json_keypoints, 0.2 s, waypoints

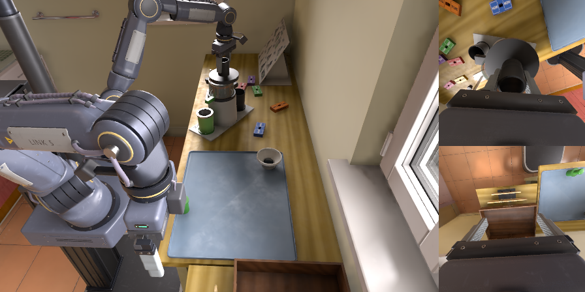R 389 -419 478, 0 0 -100, 0 100 0, 110. L 430 515 322, -8 4 -100, -55 -84 1, 49. Base. Camera 519 -694 909, -8 76 -65, 100 7 -5
{"right": {"points": [389.6, -419.2, 598.4, 389.4, -483.9, 478.3, 389.5, -353.9, 478.5]}, "left": {"points": [439.2, 510.0, 441.3, 411.3, 486.3, 322.0, 448.9, 543.6, 321.5]}, "base": [0.0, 0.0, 0.000]}

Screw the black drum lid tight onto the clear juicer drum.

{"right": {"points": [389.4, -418.8, 598.5, 389.3, -483.6, 478.5, 389.4, -353.6, 478.6]}, "left": {"points": [427.7, 555.4, 426.5, 405.7, 533.5, 306.9, 431.2, 586.4, 307.0]}, "base": [-0.1, 0.2, 0.000]}
